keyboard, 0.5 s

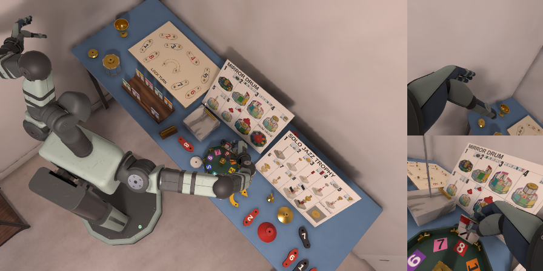R 264 1474 474, -45 84 30, 45 -8 89, 0, tips 13 34 105, 20 45 105, 6 44 105, -9 36 47. L -562 1097 822, 64 46 61, 66 8 -75, 81, tips 13 10 103, 18 -89 104, 3 -89 105, -11 -90 102. Base. Camera 1586, 8 94 33, 100 -9 0

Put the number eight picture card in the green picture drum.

R> a28 w9 q20
